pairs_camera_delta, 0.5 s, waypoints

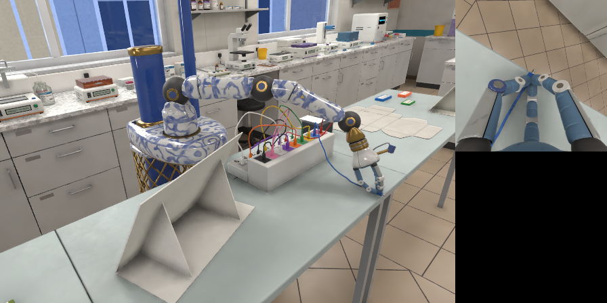R 516 129 1018, 38 93 -2, -72 28 -63, 2, tips 0 -9 145, 8 3 146, -7 7 147. Base. Camera 593, -4 -90 -42

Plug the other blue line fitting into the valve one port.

position x=+0 y=+5 z=+2 rotation rx=+0.1 ry=-0.1 rz=+0.3 grip=+5 thumb thumb_x=+0 thumb_y=-7 thumb_z=+0 index index_x=-1 index_y=+2 index_z=+0 middle middle_x=+3 middle_y=-16 middle_z=-7 | base forward=+0 left=+0 turn_left=+0.0
